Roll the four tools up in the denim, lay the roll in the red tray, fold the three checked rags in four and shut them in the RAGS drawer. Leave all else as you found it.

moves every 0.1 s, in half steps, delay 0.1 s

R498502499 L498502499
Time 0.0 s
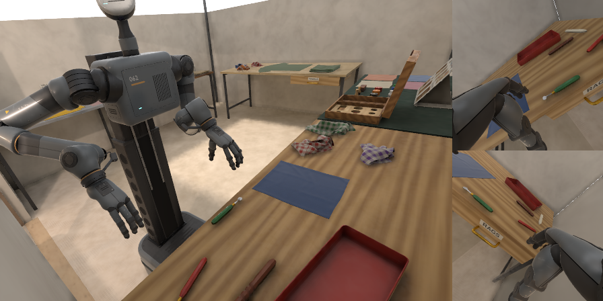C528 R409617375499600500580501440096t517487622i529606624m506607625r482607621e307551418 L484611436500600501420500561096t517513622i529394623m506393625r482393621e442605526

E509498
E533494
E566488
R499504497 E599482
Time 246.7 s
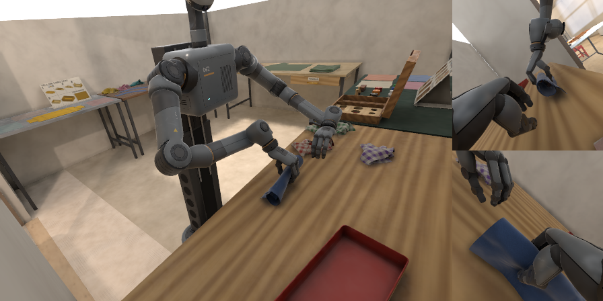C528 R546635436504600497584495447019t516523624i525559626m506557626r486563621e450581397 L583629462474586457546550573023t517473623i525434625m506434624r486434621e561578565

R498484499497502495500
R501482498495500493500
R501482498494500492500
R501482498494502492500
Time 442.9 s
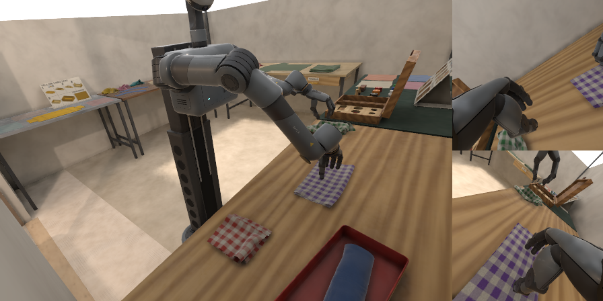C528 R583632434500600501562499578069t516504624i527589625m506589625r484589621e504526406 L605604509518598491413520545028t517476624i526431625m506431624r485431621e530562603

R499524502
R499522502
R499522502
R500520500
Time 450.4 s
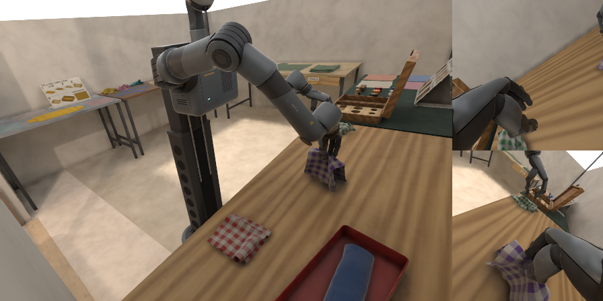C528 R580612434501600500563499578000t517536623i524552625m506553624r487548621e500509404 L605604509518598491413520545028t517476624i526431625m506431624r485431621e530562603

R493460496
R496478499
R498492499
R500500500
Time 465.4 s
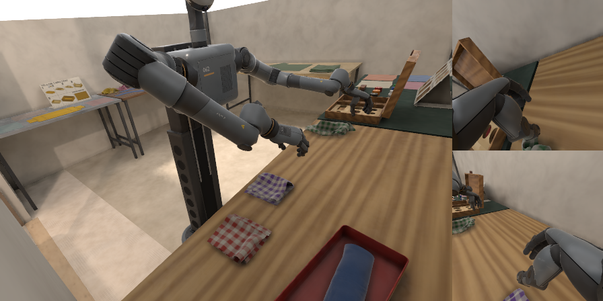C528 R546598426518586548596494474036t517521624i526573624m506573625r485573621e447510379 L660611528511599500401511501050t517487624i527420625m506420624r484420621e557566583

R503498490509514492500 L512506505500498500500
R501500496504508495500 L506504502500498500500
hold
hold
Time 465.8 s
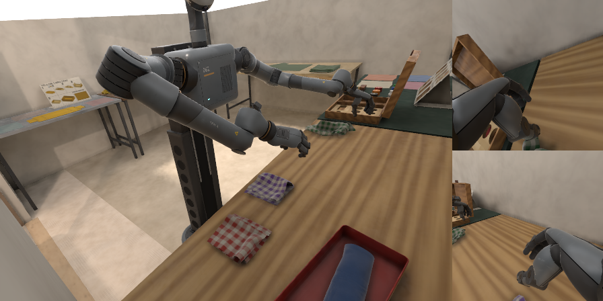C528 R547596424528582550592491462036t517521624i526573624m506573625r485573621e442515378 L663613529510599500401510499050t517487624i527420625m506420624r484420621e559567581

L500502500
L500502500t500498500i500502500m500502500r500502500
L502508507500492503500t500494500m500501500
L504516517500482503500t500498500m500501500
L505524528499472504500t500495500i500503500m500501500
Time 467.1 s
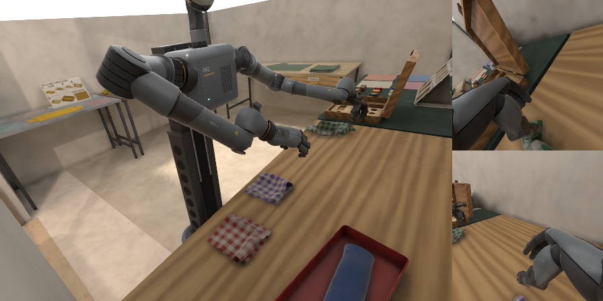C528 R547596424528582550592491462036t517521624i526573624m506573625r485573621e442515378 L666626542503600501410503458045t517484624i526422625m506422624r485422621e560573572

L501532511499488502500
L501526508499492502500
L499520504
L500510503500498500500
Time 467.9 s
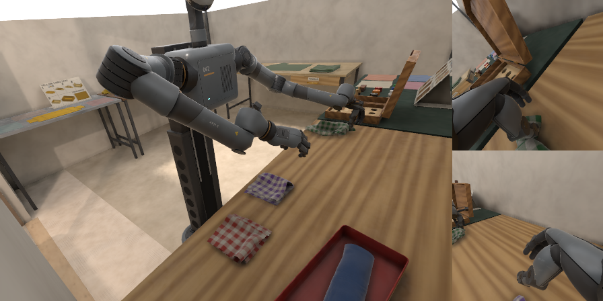C528 R547596424528582550592491462036t517521624i526573624m506573625r485573621e442515378 L665634545501600500414501449045t517484624i526422625m506422624r485422621e561575569

L496518499500486500500
L494524498500482500500
L493528499500482500500
L493526499500484500500
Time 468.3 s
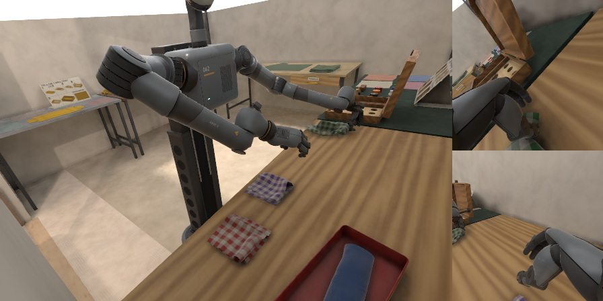C528 R547596424528582550592491462036t517521624i526573624m506573625r485573621e442515378 L665637545501600500420501440045t517484624i526422625m506422624r485422621e561576567

L496520499501490498500
L498514499501494498500
L498512499
hold
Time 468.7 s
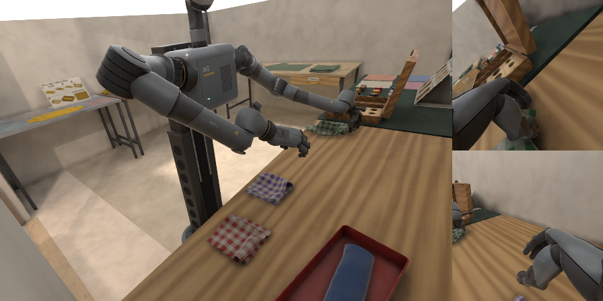C528 R547596424528582550592491462036t517521624i526573624m506573625r485573621e442515378 L664640545502600501424502435045t516484623i526422625m506422624r485422621e561578564

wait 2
L499510502t501495500i500505500m500504500r500505500
hold
L499510502502500501500i500505500m500504500r500505500
Li500505500m500504500r500504500
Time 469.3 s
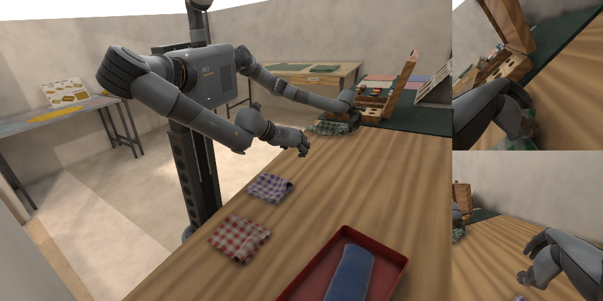C528 R547596424529582550592491462036t517521624i526573624m506573625r485573621e442515378 L664640545501600500424501435042t516483623i526425625m506424624r485424621e561578563

Lt500495500i500505500m500504500r500504500
Li500505500m500504500r500504500
Lt501495500i500505500m500504500r500504500
Lt501494500i500505500m500504500r500504500
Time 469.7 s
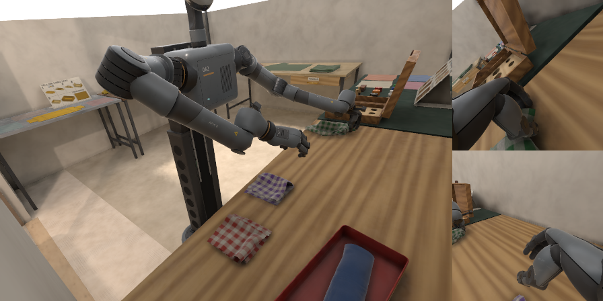C528 R547596424529581550592491462036t517521624i526573624m506573625r485573621e442515378 L664640545501600500424501435034t516482624i525432625m506430624r485430621e561578563

Lt501493500i500505500m500504500r500504500
Lt501493500i500505500m500504500r500504500
Lt501492499i500505500m500504500r500504500
Lt501492499i500505500m500504500r500504500
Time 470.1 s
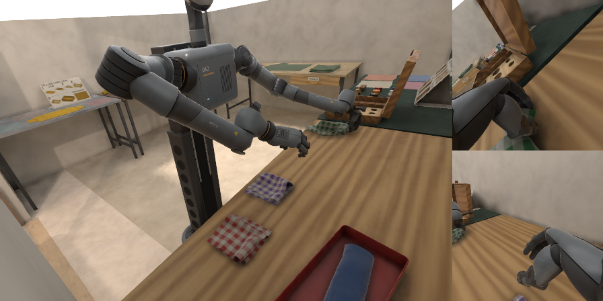C528 R547596424529581550592491462036t517521624i526573624m506573625r485573621e442515378 L663640544501600500424501435027t516480624i525438625m506435624r486435621e561578563

Lt501492499i500505500m500504500r500504500
Li500505500m500504500r500504500
Lt500493500i499505500m500504500r500504500
Li499506500m500504500r500504500
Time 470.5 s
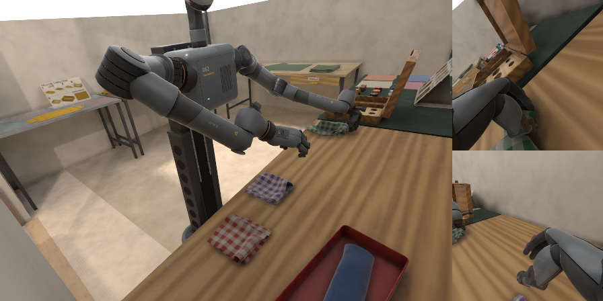C528 R547596424529581550592491462036t517521624i526573624m506573625r485573621e442515378 L664640545501600500424501435017t517475624i524444625m506440624r486440621e561578563

Lt500493500i499506499m500505500r500504500
Lt500492499i499506498m500505500r500504500
Lt501491499m500505500r500504500
Lt501491499i500501500m500505500r500505500
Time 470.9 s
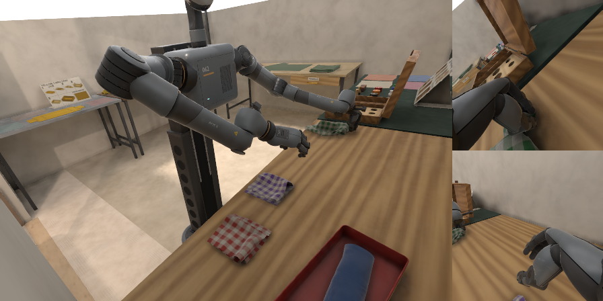C528 R547596424529581550592491462036t517521624i526573624m506573625r485573621e442515378 L664640544501600500424501435006t516472624i524451624m506446624r487445621e561578563

Lm500505500r500505500
Lt501492500m500504500r500505500
Lt500492500m500503500
Lt500491499
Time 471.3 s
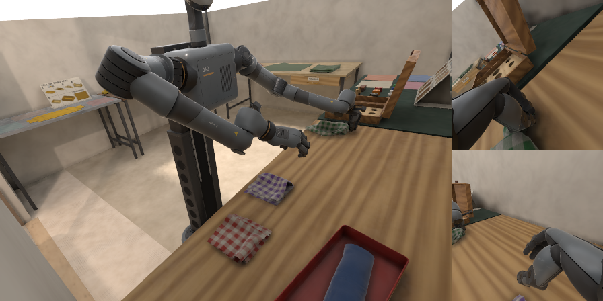C528 R547596424529581550592491462036t517521624i526573624m506573625r485573621e442515378 L664640545501600500424501435000t516467624i524451624m506451625r487451621e561578563

Lt501489498
Lt501489498
Lt502483495i499507498m500504498
Lt503474490i499513495m500507496
Lt504467486i499517492m500509495
hold
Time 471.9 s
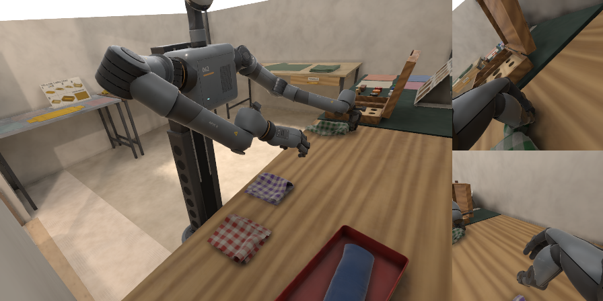C528 R547596424529581550592491462036t517521624i526573624m506573625r485573621e442515378 L664640544501600500424501435000t516464625i524450625m506451625r487452621e561578563

hold
hold
hold
L500510506
hold
hold
L499510504
hold
hold
L499508504
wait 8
L499500504
L497494503
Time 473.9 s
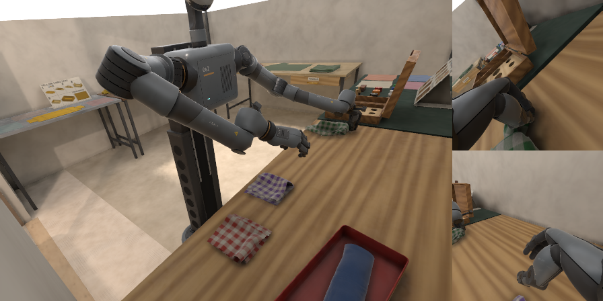C528 R547596424529582550592491462036t517521624i526573624m506573625r485573621e442515378 L664640545501600501424501435000t515463625i524450625m506452625r487452621e561578563

L499480502500502500500
L498468499500504500500
L498460496500506500500
L495456496500508500500
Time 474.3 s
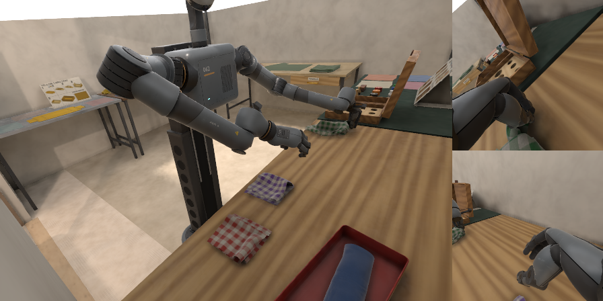C528 R547596424528582550592491462036t517521624i526573624m506573625r485573621e442515378 L663636545501600501423501436000t515463625i524450625m506452625r487452621e561577566

L494452495500510500500
L492448491500512500500e497482529
L488442487500514500500e497478531
L484436484501518498500
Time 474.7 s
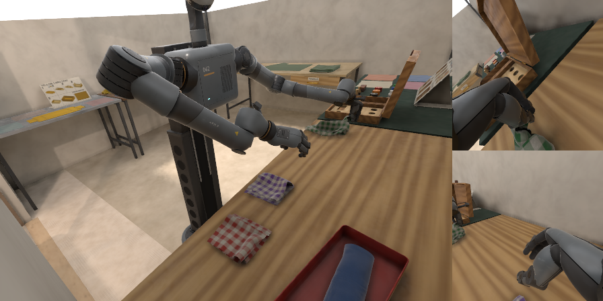C528 R547596424528582550592491462036t517521624i526573624m506573625r485573621e442515378 L662625543501600501419501442000t515463625i524450625m506452625r487452621e560574571

L481432482501522498500
L481430479501524498500
L483440483500520500500
L488456487500516500500
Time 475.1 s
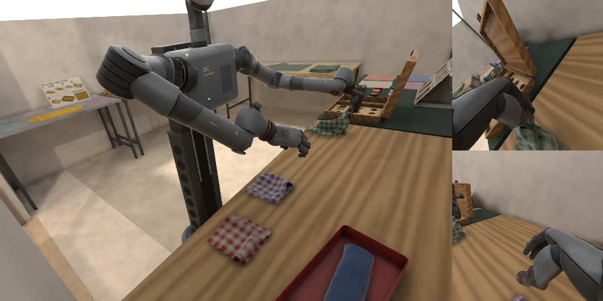C528 R547596424528582550592491462036t517521624i526573624m506573625r485573621e442515378 L658610540503600502411503455000t514462624i524450625m506452625r487452621e559570578

L494478492
hold
hold
hold
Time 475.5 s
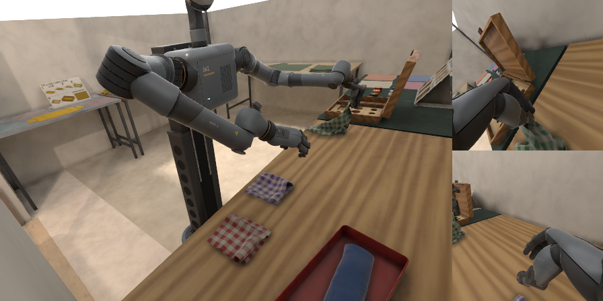C528 R547596424528582550592491462036t517521624i526573624m506573625r485573621e442515378 L657604538503600501408503461000t514462624i524451625m506452625r487452621e558568580

hold
hold
hold
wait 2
L498498499500502500500
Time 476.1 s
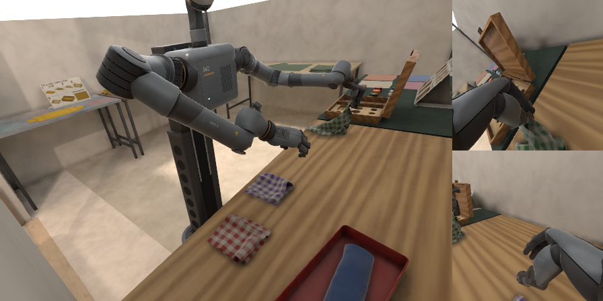C528 R547596424528582550592491462036t517521624i526573624m506573625r485573621e442515378 L657604538503600501408503461000t514462624i524451625m506452625r487452621e558568580

L495482493500504500500
L492462488500508500500
L484438479500514500500e505476512
L479424472500518500500e507472514
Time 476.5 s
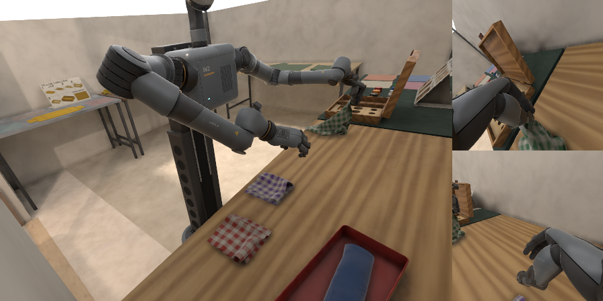C528 R547596424528582550592491462036t517521624i526573624m506573625r485573621e442515378 L656598536503600501406503465000t514462624i524451625m506452625r487452621e559567581

L477418465501520498500e511472509
L475420461500520500500
L475424458500520500500
L474430457500520500500
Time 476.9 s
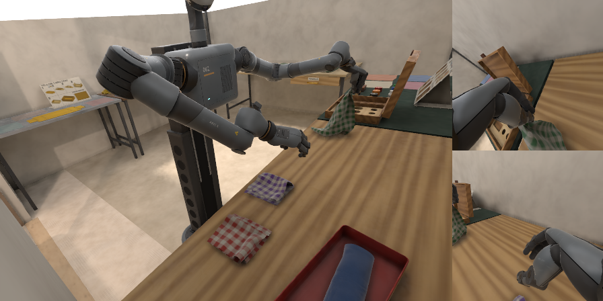C528 R547596424528582550592491462036t517521624i526573624m506573625r485573621e442515378 L650580528504600501402504479000t514462624i524451624m506451625r487452621e560561583

L472436456500520500500
L472440453498522499500
L470448451498522499500
L470452449500522500500
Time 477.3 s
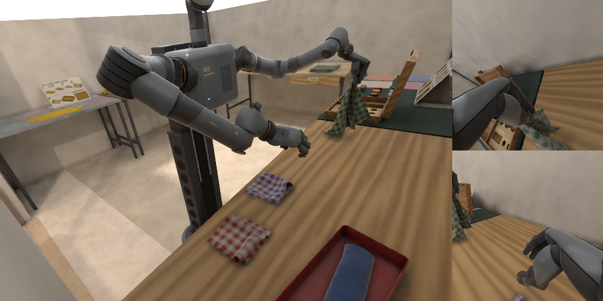C528 R547596424528582550592491462036t517521624i526573624m506573625r485573621e442515378 L644566518505600500400505495000t514462624i524451624m506451625r487452621e564558581

L468454445500522500500
L465458442500522500500e520480483
L463460438500522500500
L462460437498522499500
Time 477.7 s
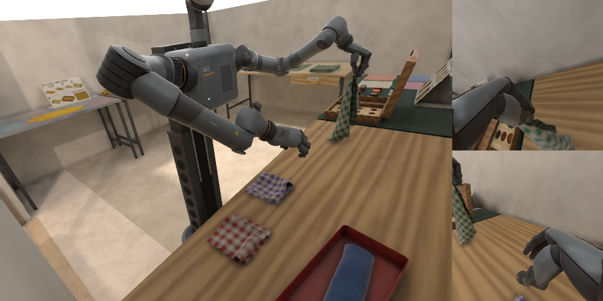C528 R547596424528582550592491462036t517521624i526573624m506573625r485573621e442515378 L637556505505600500401505512000t514461624i524451624m506451625r487452621e568554578

L461464431498524499500
L461468428500524500500
L458470425500524500500
L457472424498524499500
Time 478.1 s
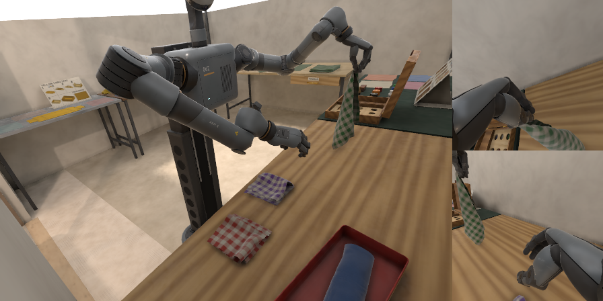C528 R547596424528582550592491462036t517521624i526573624m506573625r485573621e442515378 L629549490506600499404506529000t514461624i524451624m506451625r487452621e573551571

L456476421498524499500
L456480421498522499500
L465486433499520502500
L473492451499514502500
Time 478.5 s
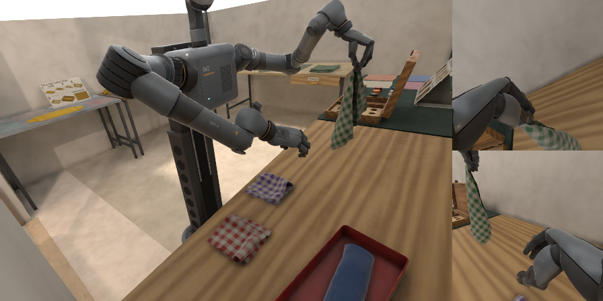C528 R547596424528582550592491462036t517521624i526573624m506573625r485573621e442515378 L620543474506600497411507544000t514461624i524451624m506451625r487452621e578549561

L485498474500508500500
hold
hold
L500502503497500500500
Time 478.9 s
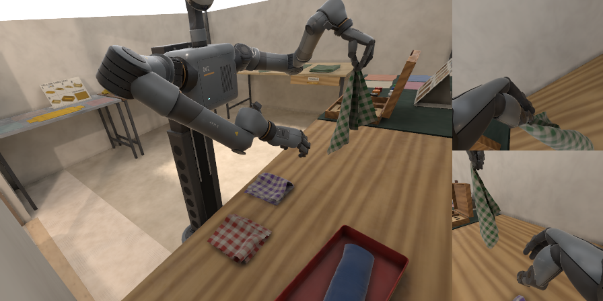C528 R547596424528582550592491462036t517521624i526573624m506573625r485573621e442515378 L617543469506600497413506549000t514461624i524451624m506451625r487452621e580549556

hold
hold
hold
hold
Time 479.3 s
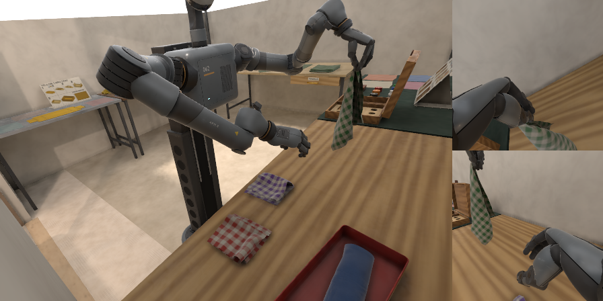C528 R547596424528582550592491462036t517521624i526573624m506573625r485573621e442515378 L617543469506600496413507549000t514461624i524451624m506451625r487452621e580549556

hold
hold
hold
hold
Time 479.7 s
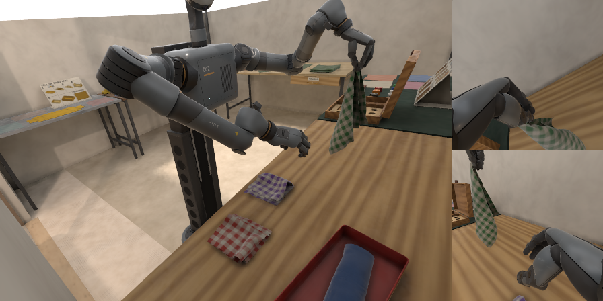C528 R547596424528582550592491462036t517521624i526573624m506573625r485573621e442515378 L617543469506600496413507549000t514461624i524451624m506451626r487452621e580549556

hold
hold
hold
hold
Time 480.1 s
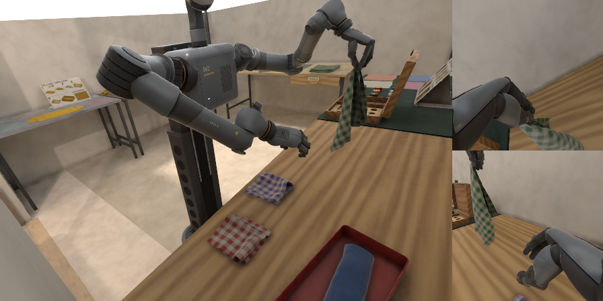C528 R547596424528582550592491462036t517521624i526573624m506573625r485573621e442515378 L617543469506600496413507549000t514461624i524451624m506451625r487452621e580549556

hold
hold
hold
hold
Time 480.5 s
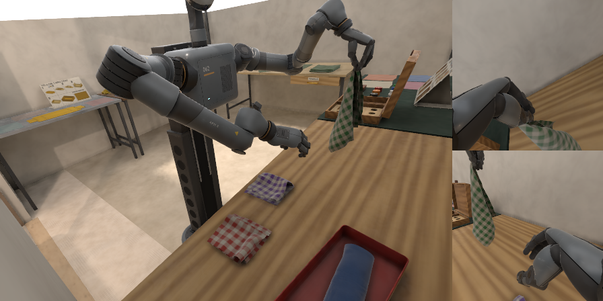C528 R547596424528582550592491462036t517521624i526573624m506573625r485573621e442515378 L617543469506600496413507549000t514461624i524451624m506451625r487452621e580549556

hold
hold
hold
hold
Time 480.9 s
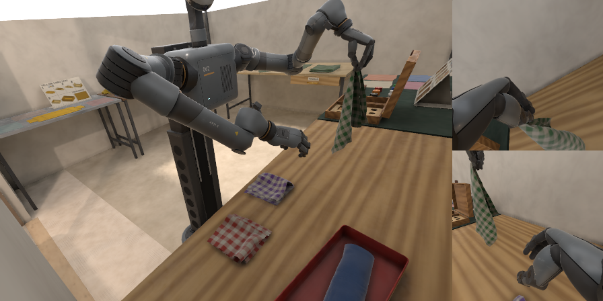C528 R547596424528582550592491462036t517521624i526573624m506573625r485573621e442515378 L617543469506600496413507549000t514461624i524451624m506451625r487452621e580549556

hold
hold
hold
hold
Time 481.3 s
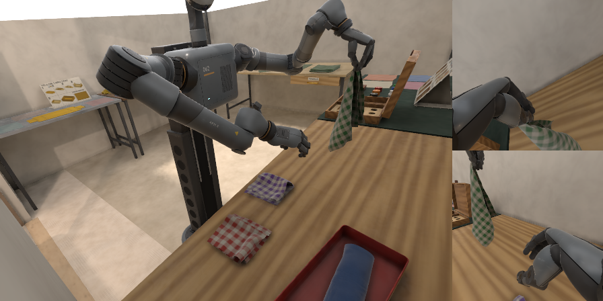C528 R547596424528582550592491462036t517521624i526573624m506573625r485573621e442515378 L617543469506600496413507549000t514461624i524451624m506451625r487452621e580549556

hold
hold
hold
hold
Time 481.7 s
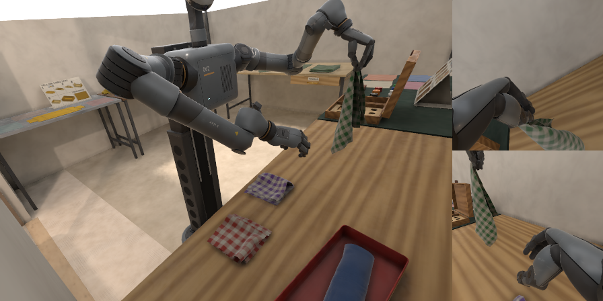C528 R547596424528582550592491462036t517521624i526573624m506573625r485573621e442515378 L617543469506600496413507549000t514461624i524451624m506451625r487452621e580549556

hold
hold
hold
hold
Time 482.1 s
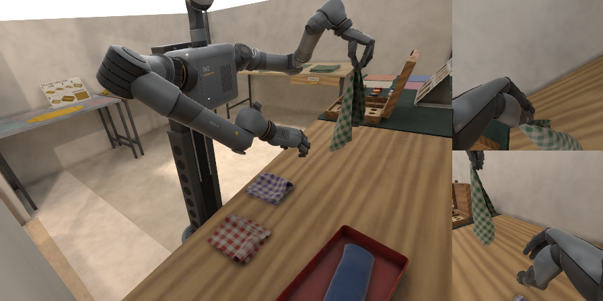C528 R547596424528582550592491462036t517521624i526573624m506573625r485573621e442515378 L617543469506600496413507549000t514461624i524451624m506451626r487452621e580549556

hold
hold
hold
hold
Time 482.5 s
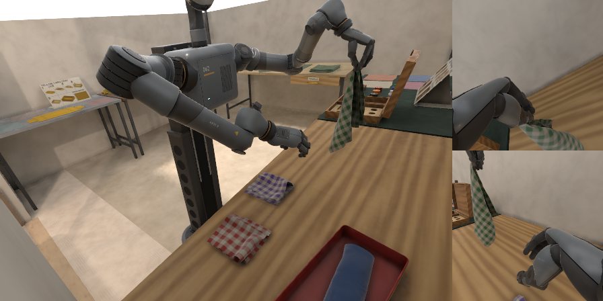C528 R547596424528582550592491462036t517521624i526573624m506573625r485573621e442515378 L617543469506600496413507549000t514461624i524451624m506451626r487452621e580549556

hold
hold
hold
hold
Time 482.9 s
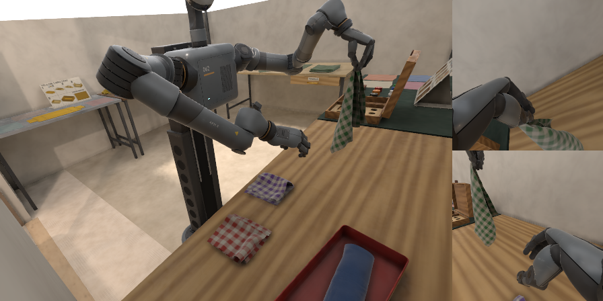C528 R547596424528582550592491462036t517521624i526573624m506573625r485573621e442515378 L617543469506600496413507549000t514461624i524451624m506451626r487452621e580549556

hold
hold
hold
hold
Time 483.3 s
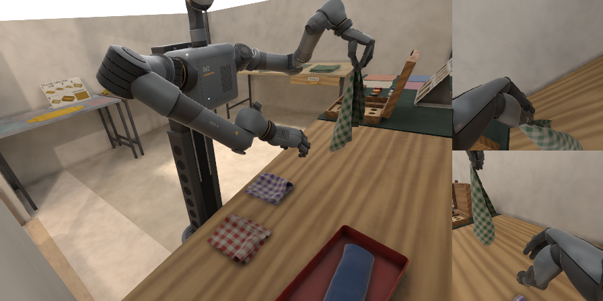C528 R547596424528582550592491462036t517521624i526573624m506573625r485573621e442515378 L617543469506600496413507549000t514461624i524451624m506451625r487452621e580549556

hold
hold
hold
hold
hold
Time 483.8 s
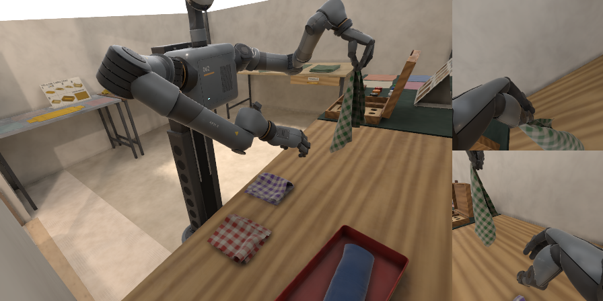C528 R547596424528582550592491462036t517521624i526573624m506573625r485573621e442515378 L617543469506600496413507549000t514461624i524451624m506451625r487452621e580549556

R506502500503500500500e494514498 L500502500500506500500
R511500499507502498500 L497502500500512500500
R517502501510504498500 L497502500500518500500
R523500501511504496500 L496500499500524500500
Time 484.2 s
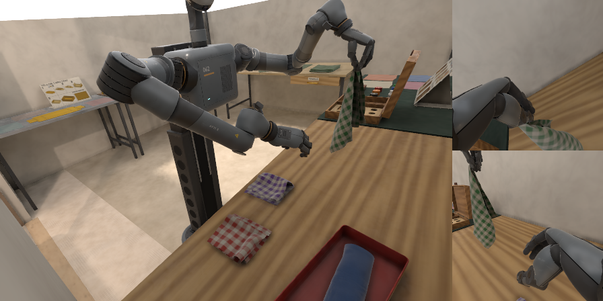C528 R549596424530580553592492461036t517521624i526573624m506573625r485573621e441518378 L617543469506600496416507554000t514461624i524451624m506451626r487452621e579549557

R524500502512504495500 L496502499500526500500
R526500503512504495500 L496502502500526500500
R527502502512504495500 L494502500500526500500
R527500502514506496500 L494502500500526500500
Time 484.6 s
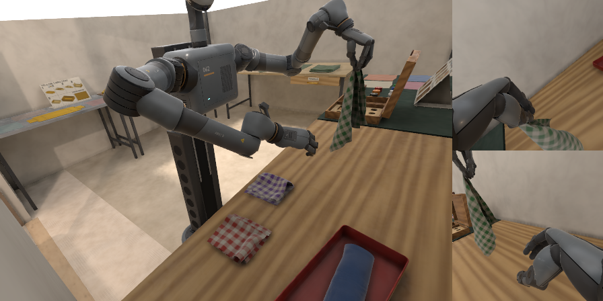C528 R555596425533574559590493458036t517521624i526573624m506573625r485573621e442525377 L616542469505600495428507569000t514461624i524451624m506451626r487452621e578550559

R527502502514506496500e502548501 L494502500500526500500
R527502502512504495500e499550502 L494502500500526500500
R526502503512506495500e502552504 L493502499500526500500
R527502505512506495500 L493502499500526500500
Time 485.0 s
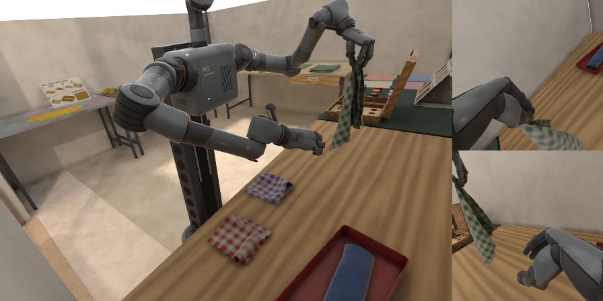C528 R561595425538566564589494454036t517521624i526573624m506573625r485573621e443535377 L615543469504600494443507582000t514461624i524451624m506450626r487452621e578551560

R527504505512506495500 L493500499500526500500
R527502505512506495500 L494500500499526502500
R529502506512506495500 L493502499499526502500
R529504506512506495500e507556514 L493502499500526500500
